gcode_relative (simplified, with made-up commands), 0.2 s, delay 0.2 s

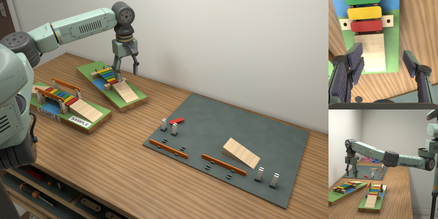R 798 71 108, 1 1 -100, 89 -45 1, 68. Base. Camera -32 -551 693, 71 38 -60, 49 -87 2

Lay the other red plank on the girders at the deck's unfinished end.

G91 G1 X-11.2 Y-47.4 Z-5.4 A0.0 B0.1 C-1.6 S68.0
